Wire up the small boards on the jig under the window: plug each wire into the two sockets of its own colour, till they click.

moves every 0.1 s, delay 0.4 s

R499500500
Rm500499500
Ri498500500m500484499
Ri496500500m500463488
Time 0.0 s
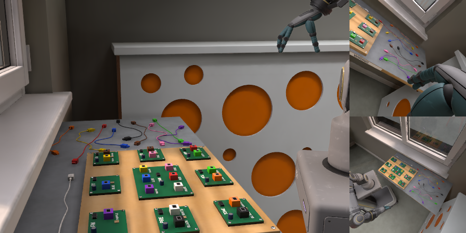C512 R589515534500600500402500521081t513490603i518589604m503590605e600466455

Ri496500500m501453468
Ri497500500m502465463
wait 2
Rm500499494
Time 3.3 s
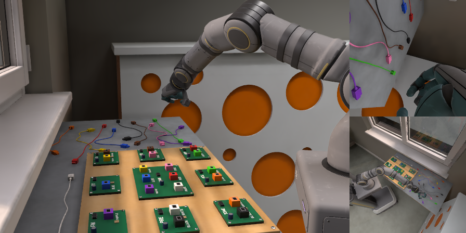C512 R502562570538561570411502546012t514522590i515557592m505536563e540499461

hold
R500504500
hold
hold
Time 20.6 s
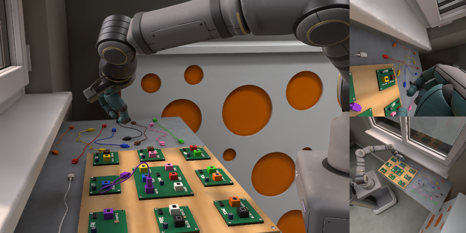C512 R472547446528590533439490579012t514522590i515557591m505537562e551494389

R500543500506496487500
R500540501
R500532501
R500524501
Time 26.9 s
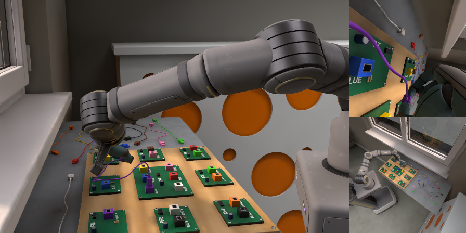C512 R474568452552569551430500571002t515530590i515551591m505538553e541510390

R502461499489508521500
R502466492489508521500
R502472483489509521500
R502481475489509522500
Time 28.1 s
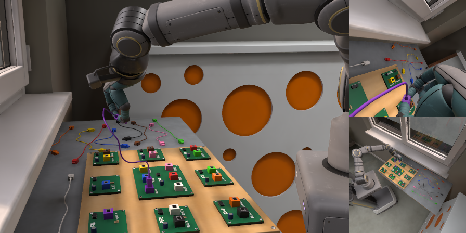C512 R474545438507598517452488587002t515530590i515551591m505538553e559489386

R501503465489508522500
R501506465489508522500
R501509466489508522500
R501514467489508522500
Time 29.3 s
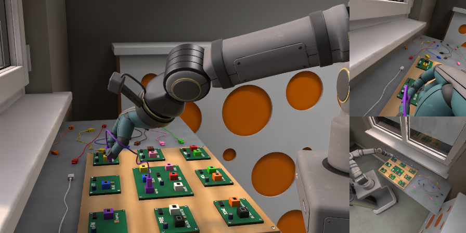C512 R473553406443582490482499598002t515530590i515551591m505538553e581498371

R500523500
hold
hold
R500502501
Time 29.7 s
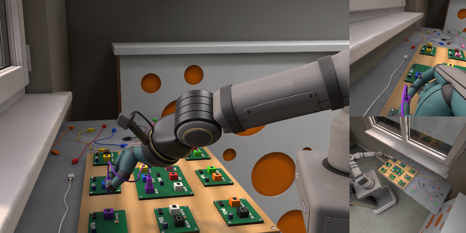C512 R473566403435575489486502599002t515530590i515551591m505538553e582508367

hold
hold
R500500500500500498500
R499500500500500495500
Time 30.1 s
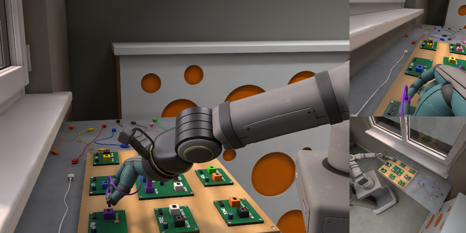C512 R473570403435575489486502599002t515530590i515551591m505538553e581511367

R499500500501500491500
R498500500501500488500
R498500500502500488500
R498500500501500490500
R499500500501500493500
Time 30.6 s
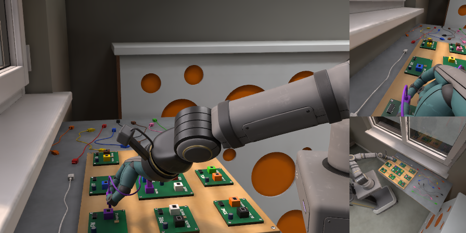C512 R473570403436576489486503599002t515530590i515551591m505538553e581510367

hold
hold
hold
R500500501
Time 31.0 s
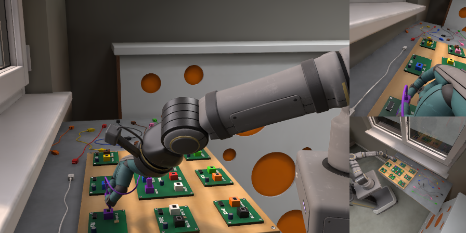C512 R473571402446583490486503599002t515530590i515551591m505538553e577508368

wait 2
R500500501500500502500
R500500501499501505500
R500500501499501508500
R500500501499501511500
R500500501499501511500
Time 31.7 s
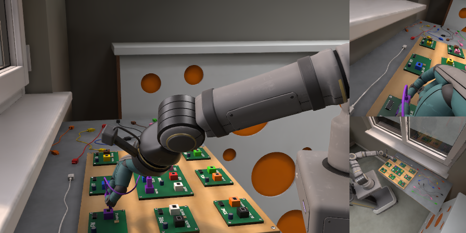C512 R473571402448585490486503599002t515530590i515551591m505538553e576507369

R500500501499501510500
hold
R499499501499500504500
R499499501
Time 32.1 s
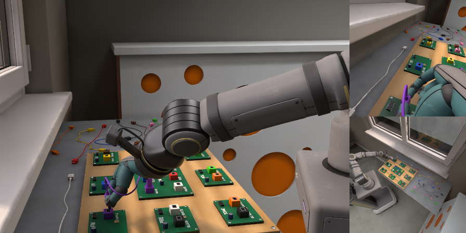C512 R472571402442581490487503599002t515530590i515551591m505538553e578509368

hold
hold
hold
R500500501500500497500
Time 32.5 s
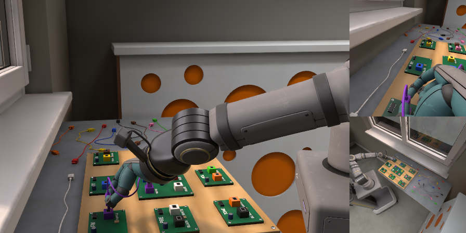C512 R472571402436576490487502599002t515530590i515551591m505538553e581512367

R500500501501500493500
R500500501502499489500
R499499501502499485500
R500499501502499485500
R500499502502499487500
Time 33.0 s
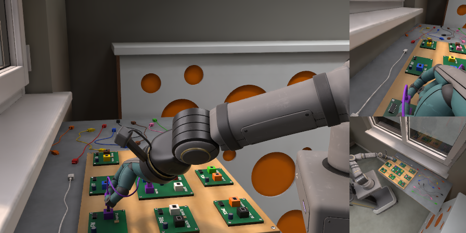C512 R472571402436576490487503599002t515530590i515551591m505538553e581511367

R500500501501500491500
hold
hold
hold
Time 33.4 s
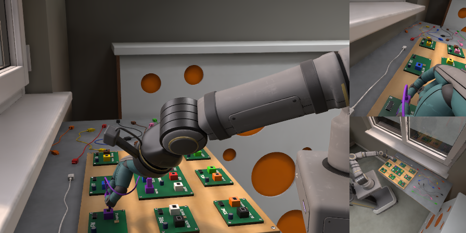C512 R473571402447584491487502599002t515530590i515551591m505538553e577508368

hold
R500500501500500503500
R500500501499499506500
R500500501499499511500
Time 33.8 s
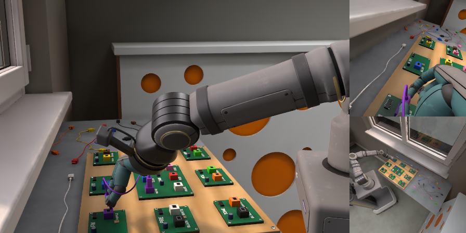C512 R473571402452587492487502599002t515530590i515551591m505538553e575507369

R500500501499499515500
R500501501499500515500
R500501501499500514500
hold
R500502501
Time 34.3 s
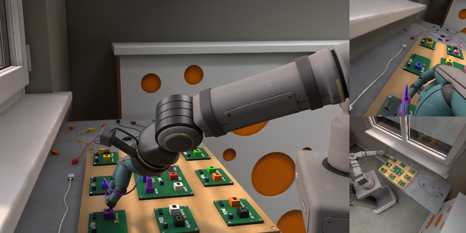C512 R473571402448585491486502599002t515530590i515551591m505538553e576507369

R499502501500500502500
R499503501
hold
R500502501
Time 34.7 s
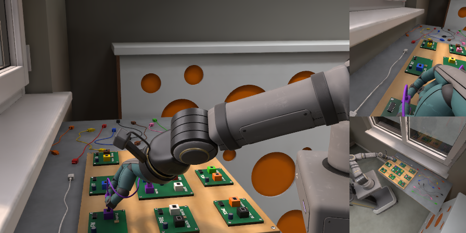C512 R472571402436577490486501599002t515530590i515551591m505538553e581511367

hold
hold
hold
R500498501t501504498i501495498
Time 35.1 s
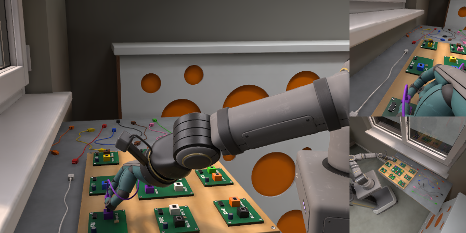C512 R472572402435575490486501599002t515530590i515551591m505538553e581513366

R500496501t501505498
Rt500504498
R501497501t500503499i500496499
R502499501
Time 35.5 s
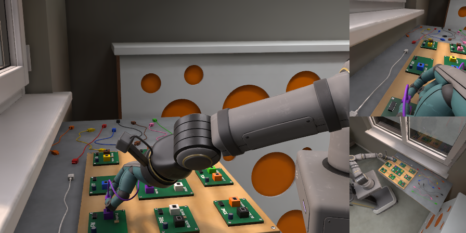C512 R472572402435575490486501599002t515530590i515551591m505538553e581513366

R501501501
R501502501
R500503501
hold
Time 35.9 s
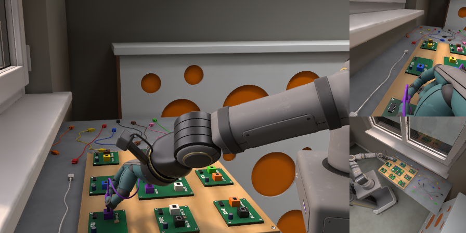C512 R472571402435576490486500599002t515530590i516551591m505538553e581512366

hold
hold
R499499501t501504499i501495498
R499497501t500505498i501495497
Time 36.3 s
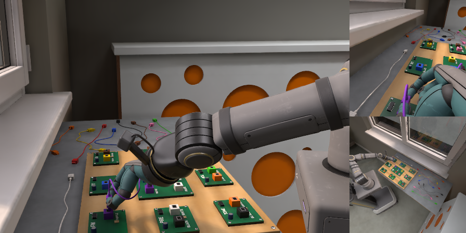C512 R473572402435575490486501599002t515530590i515551592m505538553e582512366

R498497501t500506498i501494497
R498497501t500504499i501496498
R498499501
R498501501
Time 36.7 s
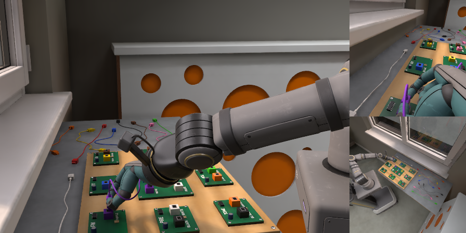C512 R473572402435575490486501599002t515530590i515551592m505538553e581512366

R499502501
R499503501
hold
hold
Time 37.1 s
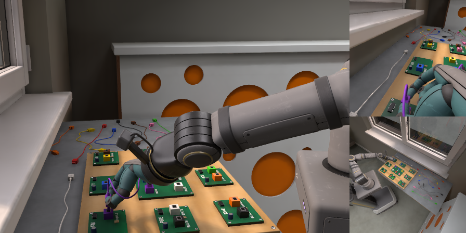C512 R472571402435576490486501599002t515530590i515551592m505538553e581512366

hold
R500501501t500505498i500495498m500500501
Rt501508496i501492496
R500503501501499500500t501512493i502488493
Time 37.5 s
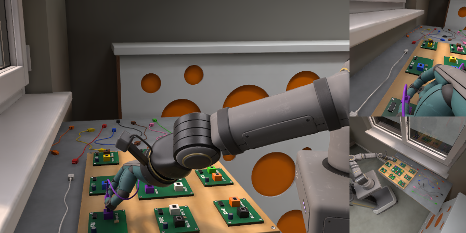C512 R472572402435575490486501599002t515530590i515551592m505538553e581513366

R500504501502497500500t502514492i503486492
R500505501504496500500t502516491i503485491m500500499
R500506501504495500500t502518489i504483489
R499506501504495501500t502519488i504481488
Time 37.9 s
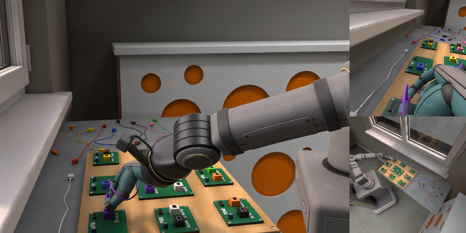C512 R472572402435575490486501599002t515530590i515551592m505538554e581513366

R499507501503496501500
R499507501
R499508501
R499508501
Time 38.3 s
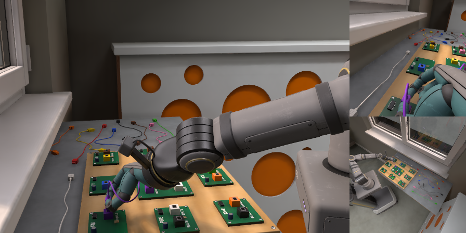C512 R472573402435576490482497598002t516530590i515551592m505538553e581513366

R499508501
R499509501
R499510501500500499500
R499511501
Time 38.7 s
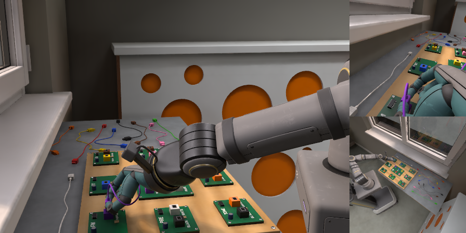C512 R472574402435575490479495598002t516530590i515551592m505538553e582514366

R499512501
hold
hold
hold
R499504501500500500500t500517491i503483490
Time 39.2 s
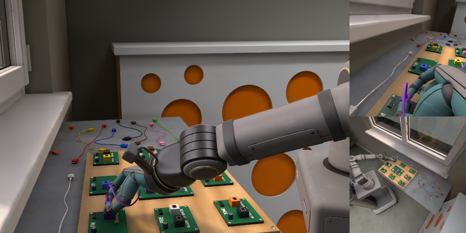C512 R472574402435575490479494598002t517530590i516551591m505538553e582515366

R500499502t498509496i501490495m500499504
R500497502t497499500i499499499m500498507
Rt497495501i499503500m500500505
Rt497495501m500500505
Rt498495501i500503500m500500504
R502495501t499498500i500501500
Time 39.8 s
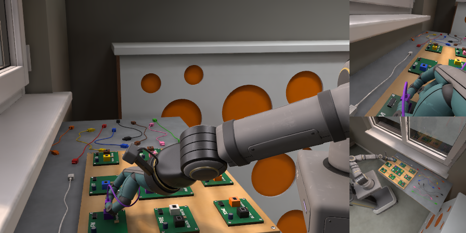C512 R472574402435575490479494598002t517530589i515551591m505537554e582515366

R506490502
R510483502t500501500
R513478503
R514476503
